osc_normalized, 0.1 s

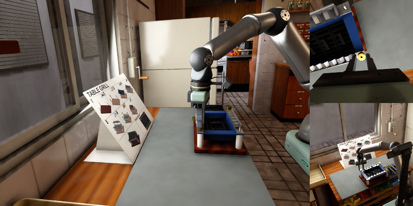R 533 172 127, 0 0 -100, 22 98 0, 29. Base. Camera 568 865 410, 17 -94 -29, -98 -17 -5

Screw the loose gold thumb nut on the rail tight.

[0.000, 0.000, 0.000, 0.000, 0.000, -0.013, 0.48, 0.000, 0.000, 0.000]
